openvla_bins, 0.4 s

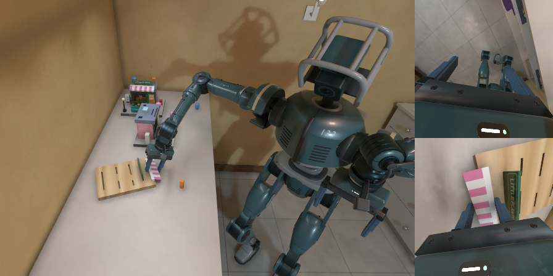R -243 139 1148, -39 81 44, -84 -11 -54, 46. L 332 194 638, -8 79 60, -73 -46 51, 110. Base. Camera 1624, 7 -79 -60

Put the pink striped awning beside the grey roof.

128 128 127 128 129 126 77 128 128 128 128 128 128 255 128 128 128
